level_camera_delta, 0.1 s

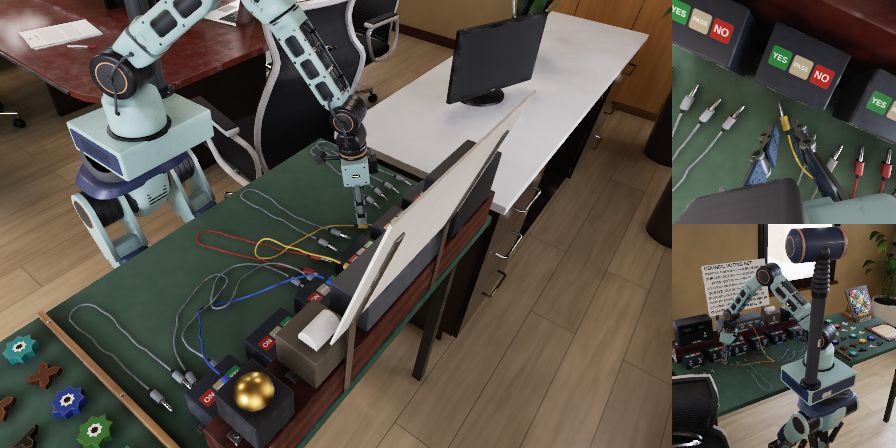R 91 785 911, 17 99 0, 2 0 -100, 23. Base. Camera 833, 2 67 74, 100 -3 0

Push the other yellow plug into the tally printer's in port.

R499522500500500500500 B500500500
